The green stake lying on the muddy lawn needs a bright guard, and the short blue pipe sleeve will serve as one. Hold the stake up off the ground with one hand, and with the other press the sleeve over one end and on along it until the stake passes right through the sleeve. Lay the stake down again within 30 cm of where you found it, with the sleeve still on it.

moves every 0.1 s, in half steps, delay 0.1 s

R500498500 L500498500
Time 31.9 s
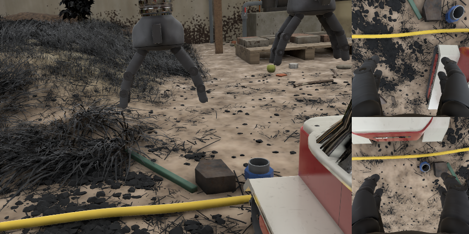C517 R573524439500600500400500499126t518426647i518574647m482574647r482426647e654469450 L491533405500600500600500501126t518574647i518426647m482426647r482574647e498474323

R498506500502494502500t500504500i500496500m500496500r500504500 L500506510500496500500t500496500i500504500m500504500r500496500
R494520502506482504500t500507500i500493500m500493500r500507500 L498518526500492500500t500493500i500508500m500508500r500492500
R492538504508470506500t500510500i500490500m500490500r500510500 L497532546500488500500t500490500i500510500m500510500r500490500
R488552506512462510500t500504501i500493502m500493502r500507502 L495546562500482500500t500490500i500510500m500510500r500490500
R488558508514458512500t500515503i500476504m500476504r500524504 L495554570500478500500t500491500i500510500m500510500r500490500
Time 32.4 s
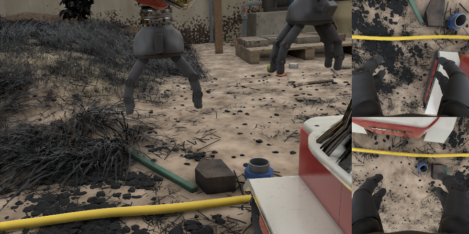C517 R571530440496600504401497483114t518435647i518565647m482565647r482435647e654469449 L491539412500600500600500508114t518565647i518435647m482435647r482565647e499479329

R486562508514454512500t500498499i500500499m500500499r500500499 L495558576502476500500t500493500i500511500m500511500r500490500
R486562508514454512500t500499499i500503498m500503498r500497498 L495556578502476500500t500495500i500511500m500511500r500489500
R486564508514452512500t500503499i500495499m500495499r500505499 L495558578502476500500t500495500i500511500m500511500r500489500
R488560508514454512500t500521502i500471500m500471500r500529500 L495556576500478500500t500494500i500504500m500504500r500491500
R488562508514454512500t500499499i500504499m500504499r500496499e502502498 L495558578500476502500t500493500i500504500m500504500r500496500
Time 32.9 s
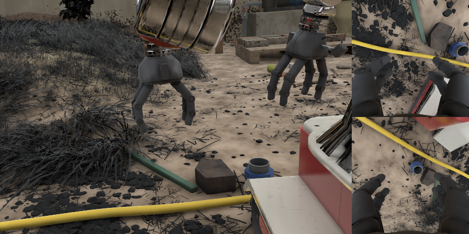C517 R567548443481598512419491443098t518441648i518555648m482555648r482445648e656471448 L489555433500600500595500530087t518554647i518451647m482451647r482549647e503493350

R486562508514454512500i500514498m500514498r500486498e496500500 L495556576502476502500t500492500i500504500m500504500r500497500
R484562510514452512500t500487498 L495558576502476500500t500499500i500508500m500508500r500493500
R484564510514454512500 L495558572502478500500t500488500i500525497m500525497r500475497
R484568510514456512500 L495562570502478502500t500501500i500500499m500500499r500500499
R482570508512456512500 L495564564500480502500t500499499i500494500m500494500r500507500
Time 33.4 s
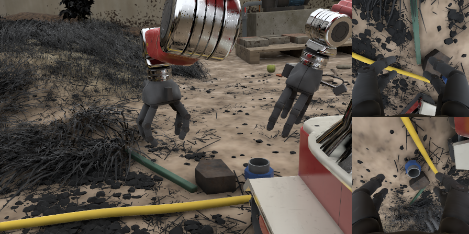C517 R562566445465593512452493413109t518437647i518562647m482562647r482438647e655472447 L488572453500600500587500550060t518543647i518467646m482467646r482533646e508499373

R480568508512458510500 L497560554500482500500r500513501e505500572
R480560510512466508500 L497552542502486500500
R482552508508472508500 L496544530502488500500
R488532504506482506500 L498526516
R494514502 L500510506
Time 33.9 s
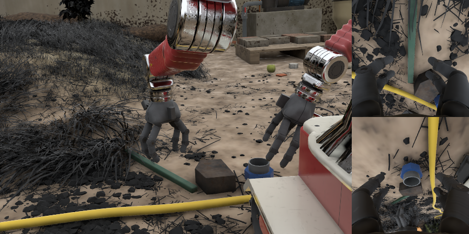C517 R556583447454588507484500401110t518437647i518563647m482563647r482437647e644475444 L487588466500600500579500562073t518545646i518456647m482456647r482544647e510499393

R498502500 L500500502
R498496500500500500500 L500498500
hold
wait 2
L500496500500498500500
hold
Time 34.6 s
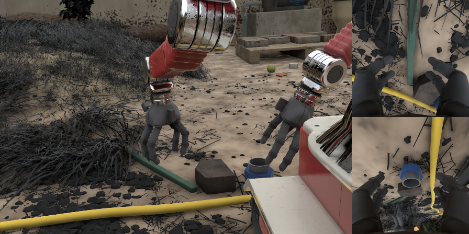C517 R556584447453588507485500401110t518437647i518563647m482563647r482437647e643475443 L487588466500600500579500562073t518545646i518456647m482456647r482544647e510499393

R502494500
hold
R500496500
hold
hold
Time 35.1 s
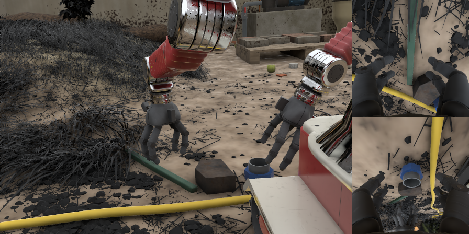C517 R556584447453588507485500401110t518437647i518563647m482563647r482437647e644475444 L487588466500600500578500562073t518545646i518456647m482456647r482544647e510499393

R494506500t500504500i500499500m500499500r500501500 L504506494t500497500i500502500m500502500r500498500
R488516500t500507500i500495500m500495500r500505500 L510516488t500494500i500506500m500506500r500495500
R482526500t500510500i500492500m500492500r500508500 L516526480500502500500t500491500i500509500m500509500r500491500
R478530502t500510500i500489500m500489500r500511500 L516532478t500489500i500511500m500511500r500489500
R478532502i500489500m500489500r500511500e454518469 L514536480502502502500t500489500i500511500m500511500r500488500
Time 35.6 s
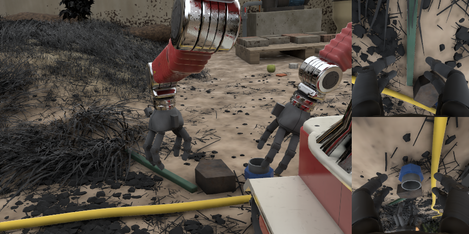C517 R553588447453588507485500401096t518445647i518557647m482557647r482443647e639477442 L489593463500600500579500562060t518538646i518462647m482462647r482538647e511499392

R480530504t500505500i500489500m500489500r500511500e458520463 L510536486t500489500i500512500m500512500r500488500
R482528502t500504500i500489500m500489500r500511500e462520464 L506534490t500489500i500512500m500512500r500488500
R486524502t500505500i500488500m500488500r500512500e466518468 L504528496t500489500i500512500m500512500r500488500
R490518502t500506500i500490500m500490500r500510500e470514472 L502522500t500489500i500512500m500512500r500488500
R492512502t500508500i500495500m500495500r500505500e476510478 L500516500t500497499i500505498m500505498r500494498
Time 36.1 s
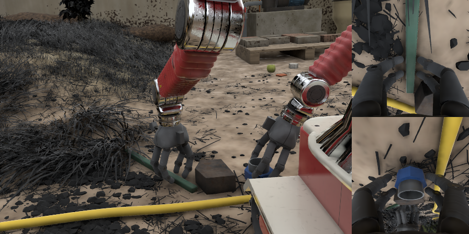C517 R548597448453588507485500401070t518454647i518540647m482540647r482460647e628481433 L491603460499600500579500561025t518520646i518479647m482479647r482521647e513499394

R494506500t500508500i500499500m500501500r500503500 Lt500487495i500519492m500519492r500480492
Rt500504500m500502500r500501500 Lt500477489i500533482m500533482r500467482
Rt500504500 L500498500t500471485i500540476m500540476r500459475
Rt500511498i500482497m500482497r500517497
Rt500522494i500466490m500465490r500533490
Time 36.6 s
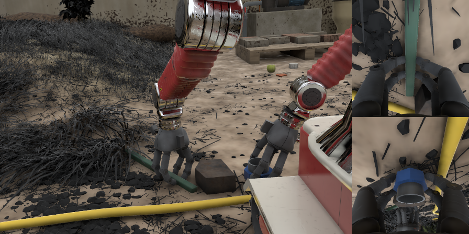C517 R547598448453588507485500401059t518463647i518538647m482537647r482464647e625482430 L491604460499600501579500561015t518516645i518484645m482484645r482516645e513499395

Rt500529491i500456484m500458484r500542484 Lr500461476
Rt500523494i500465489m500466489r500534489
Rt500517496i500472493m500474493r500527493
Rt500513497i500478495m500480496r500521495
Rt499510498i500482497m500484497r500517497
Rt499508499i500485498m500487498r500514498
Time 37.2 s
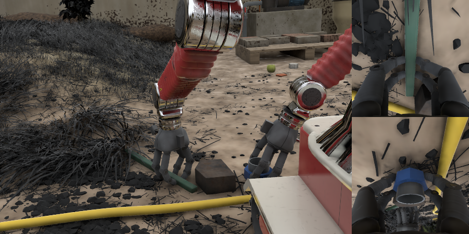C517 R547598448453588507485500401056t519464646i518536646m482535646r482465646e625482430 L491604460499600501579500561015t518516645i518484645m482484645r482516645e513499395

Rm500488498 L500496500
Rt500509499i500484497m500486498r500515497
Rt500511498i500483496m500485497r500517496
Ri500482496m500484497r500518496
hold
R504492502496504500500r500517497 L500490494500502498500
R506482506490508504500e524500510 L502478484498506498500
R508472510486514508500e540502515 L502474470498514498500
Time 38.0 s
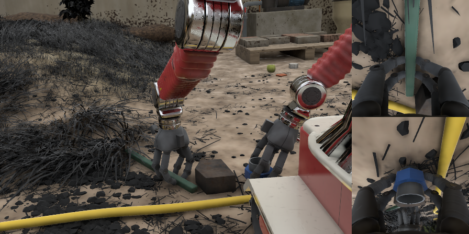C517 R548597449453588505482497402057t519463646i518536646m482535646r482464646e627482431 L491603459500600500580500560015t518516645i518484645m482484645r482516645e513500393

R510468512482518508500e548502517 L501478454498524498500
R512460516478522510500e550500519 L497480442496532498500
R514458518472526514500e552496519 L495480440496538498500
R516456518468530516500 L493476448496542498500
R514460516466532516500i500483497m500485497 L489470458494546498500
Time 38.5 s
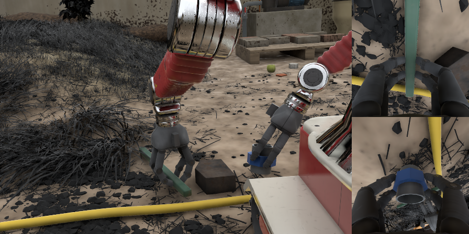C517 R551589452446584498465475410057t519463646i518536646m482535646r482464646e638482435 L491598446501600496593500536015t518516645i518484645m482484645r482516645e510500380

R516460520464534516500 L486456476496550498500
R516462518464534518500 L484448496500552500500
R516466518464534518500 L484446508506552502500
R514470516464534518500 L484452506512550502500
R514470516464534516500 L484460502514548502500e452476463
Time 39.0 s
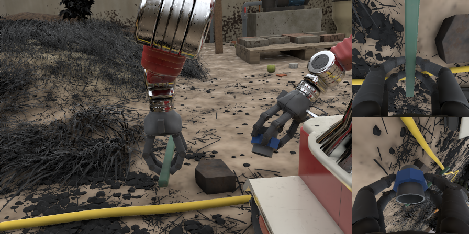C517 R554578458431571490446439442057t519463646i518536646m482535646r482464646e652485433 L487585443498600498599501486015t518516645i518484645m482484645r482516645e498495369

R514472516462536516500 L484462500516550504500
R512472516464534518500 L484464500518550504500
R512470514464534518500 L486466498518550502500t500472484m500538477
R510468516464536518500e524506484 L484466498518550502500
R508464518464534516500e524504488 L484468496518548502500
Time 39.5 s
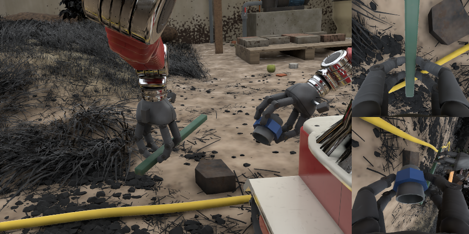C517 R557570462418556493445418487056t519464646i518535646m482535646r482465646e659487428 L483576443498599514581510443015t518515645i518484645m482484645r482516645e485487359

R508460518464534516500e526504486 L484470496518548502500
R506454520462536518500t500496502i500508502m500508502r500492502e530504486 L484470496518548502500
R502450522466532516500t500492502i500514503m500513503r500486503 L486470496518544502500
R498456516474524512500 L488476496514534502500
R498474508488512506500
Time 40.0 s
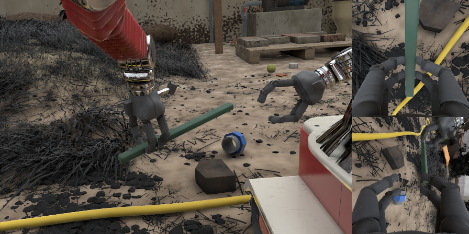C517 R558559468410544502458414529052t518466647i518533647m482533647r482467647e667488427 L479570442503596529552523417015t518515645i518484645m482484645r482516645e472476352

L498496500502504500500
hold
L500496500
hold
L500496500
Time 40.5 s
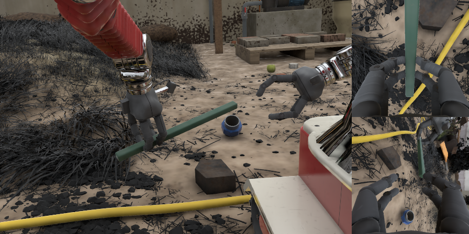C517 R558558468410544503459414530054t518465647i518535647m482535647r482465647e667488426 L479569442504596529550524417015t518515645i518484645m482484645r482516645e472475352

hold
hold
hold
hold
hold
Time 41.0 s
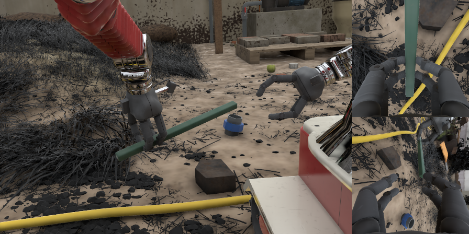C517 R558558468410544503459414530054t518465647i518535647m482535647r482465647e667488426 L479569442504596529550524417015t518515645i518484645m482484645r482516645e472475352

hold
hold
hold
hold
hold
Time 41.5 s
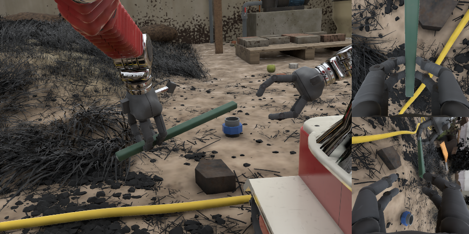C517 R558558468410544503459414530054t518465647i518535647m482535647r482465647e667488426 L479569442504596529550524417015t518515645i518484645m482484645r482516645e472475352

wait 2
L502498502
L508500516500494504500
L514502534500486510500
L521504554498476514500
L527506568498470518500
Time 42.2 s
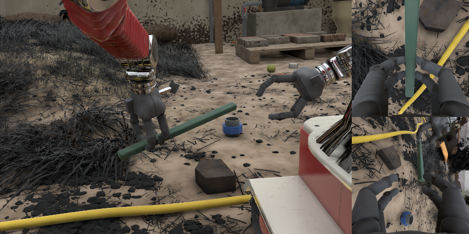C517 R558558468410544503459414530054t518465647i518535647m482535647r482465647e667488426 L480570446499596529553525419015t518515645i518484645m482484645r482516645e476479354

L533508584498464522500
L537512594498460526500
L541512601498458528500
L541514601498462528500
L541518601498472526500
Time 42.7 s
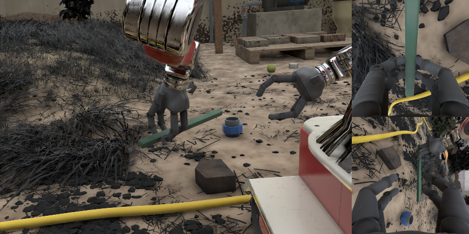C517 R558558468410544503459414530054t518465647i518535647m482535647r482465647e667488426 L487574469470593520571536439015t518515645i518484645m482484645r482516645e499497378

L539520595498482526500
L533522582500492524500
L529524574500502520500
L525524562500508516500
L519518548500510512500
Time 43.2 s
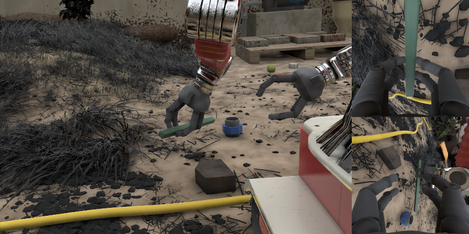C517 R558558468410544503459414530054t518465647i518535647m482535647r482465647e667488426 L496580493447584512569551449015t518515645i518484645m482484645r482516645e519495412

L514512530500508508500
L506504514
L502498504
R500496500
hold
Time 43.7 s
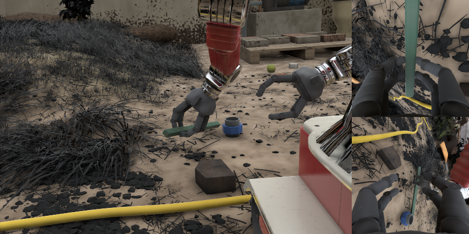C517 R558558468410544503459414530054t518465647i518535647m482535647r482465647e667488426 L499584501442580515562556445015t518515645i518484645m482484645r482516645e525490424

Lt500471483i500538477m500538478
hold
hold
R504500500506496494500t500498500i500501500m500502500r500498500 L500498504502506502500
R508506500512492488500t500495500i500505500m500505500r500495500 L502500512502514502500
R514510502520486482500t500492500i500508500m500508500r500492500 L504500516502518502500
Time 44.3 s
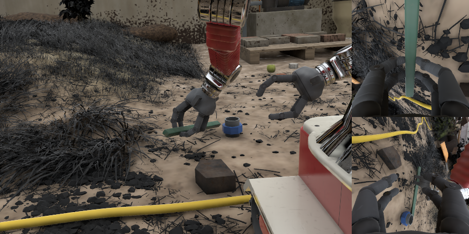C517 R559559468411546503456414526055t518464647i518536647m482536647r482464647e668486428 L499584501442579517560556443015t518515645i518484645m482484645r482515645e525490424

R516512502524482478500t500490500i500511500m500511500r500489500 L502498520502520502500
R518514502528480476500t500489500i500512500m500512500r500488500 L496498520500524500500
R518514500528480474500t500489500i500512500m500512500r500488500 L488496522500528500500
R518516500528480474500t500489500i500512500m500512500r500488500 L488496518500530500500
R516514502528480476500t500489500i500511500m500511500r500489500e483444564 L488494514500530500500
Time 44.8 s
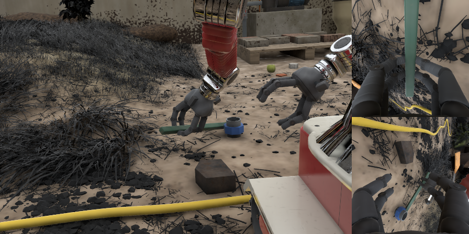C517 R563563469421561501439421501084t518450647i518550647m482550647r482450647e669480437 L498584506445579528548557433015t518515645i518484645m482484645r482515645e523490423

R514512500522484480500t500490500i500510500m500510500r500490500e479450554 L492494508500524498500
R512506502516490484500e479460540 L496496502500518498500
R510506500512492488500e482470530 L498494500500514500500
R508504500512490488500e486482518 L496496498500514500500
R508508498514488486500 L498496496500516498500
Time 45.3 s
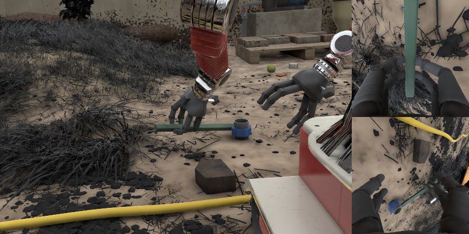C517 R567567469432573505428434478110t518437647i518563647m482563647r482437647e664468449 L496584509452579537533556424015t518515645i518484645m482484645r482515645e517492418

R510510498520486482500 L500494492498520498500
R514512498524484480500i500500499 L502496484498522500500e466508470
R518514502526482478500 L506494474498520500500e465510460
R518516502528482476500 L513494460498516498500e469514452
R516516500530482474500 L513494454498512498500
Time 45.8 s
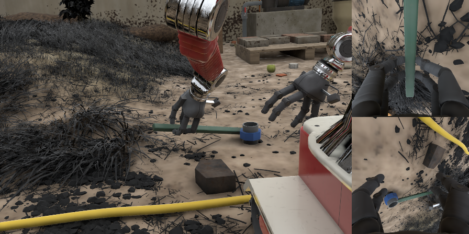C517 R571572469445583512423456454110t518437647i518563647m482563647r482437647e666473445 L498584504459580544519554418015t518515645i518484645m482484645r482515645e508495407

R516514502530480474500 L513494450498510500500
R516514500528480476500 L517494446498508500500
R516514500526482478500 L519494440496504500500
R514514498522484480500 L523494434496500500500
R510510500518488484500 L525494430498496500500
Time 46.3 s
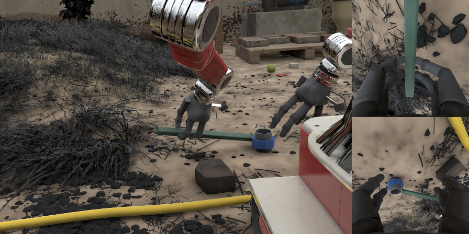C517 R575577470459588525426485434110t518437647i518563646m482563647r482437647e664476442 L502583491462581544514552416015t518515645i518484645m482484645r482515645e504497395

R508506500514492488500 L531496422498494500500
R506504500510494490500 L535494422498492500500e505506444
L535496430498492498500
L529496444498492498500
L525496454498494500500
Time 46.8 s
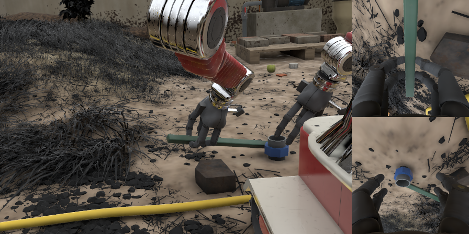C517 R578579470466588532431500428110t518437647i518563646m482563647r482437647e662477441 L510582472460582540519550416015t519515645i518484645m482484645r482515645e505499380

L518496466500496500500
L508496482
hold
hold
hold
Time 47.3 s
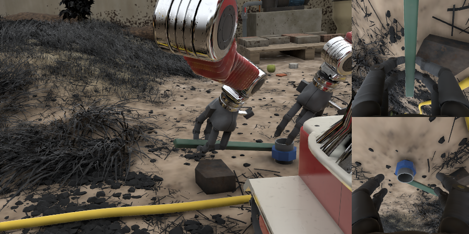C517 R577579470466588532431500428110t518437647i518563646m482563647r482437647e662477441 L514582465458582538522550416015t519515645i518484645m482484645r482515645e507499374

R500500500t500501500i500499500m500501499r500499499 L500494500500500500500
R500508506502498500500t500504500i500495500m500498499r500502499 L496482508
R500520512t500508500i500492500m500494500r500506500 L490466514500500498500
R498534520t500510500i500490500m500491500r500509500 L472452510498500490500
R496542526500498500500t500509500i500489500m500489500r500511500 L454450497498500482500
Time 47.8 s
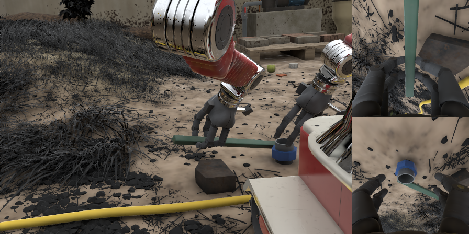C517 R577583472466588532431500427099t518442647i518557646m482560647r482440647e659479440 L512578466459583538523549416015t518515645i518484645m482484645r482515645e503498374

R494544526t500507500i500489500m500489500r500511500 L440466473498500472500e420466463
R494544524t500505500i500488500m500489500r500511500 L435484451496500466500e409454451
R492540518t500505500i500488500m500489500r500511500 L433494439496500464500e409444447
R490532516t500506500i500495500m500488500r500512500 L435500435496500462500e413438451
R490524510t500507500i500495500m500495500r500505500 L435502435496498462500e415430459
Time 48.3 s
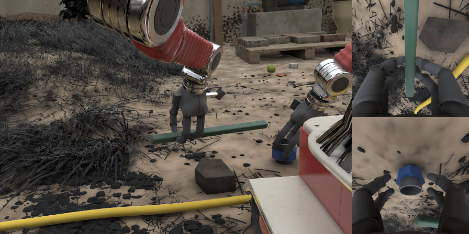C517 R576594478465588532432500426074t518452647i518542646m482545647r482455647e647481437 L498573457480592535534540415015t518515645i518484645m482484645r482515645e486489364

R492516506t500508500i500496500m500495500r500505500 L441502441496498466500e422430473
R496506506t500504500m500499500r500504500 L445502445498500470500e428430485
Rt500505500i500500501m500501500 L453502453498500472500
Rt500505499i500492499m500492499r500508499 L460500463498498478500
Rt500518496i500474494m500474494r500525494 L472500474498498484500
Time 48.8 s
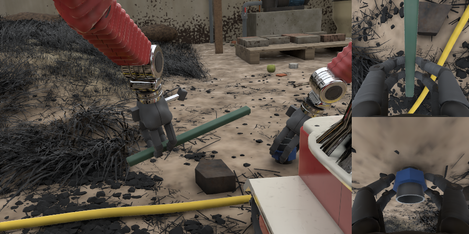C517 R574598480465588532432500427061t518461647i518538647m482538647r482463647e639483435 L484574442509594533544526414015t518515645i518484645m482484645r482515645e465470357

Rt500528492i500457485m500458486r500540486 L486500484498500490500
Rt500528492m500461486r500540485
Rt500522495i500466490m500468491r500533490 L500496498
Rt500518496i500473493m500475493r500527493
R500494500t500512498i500480496m500482496r500520496
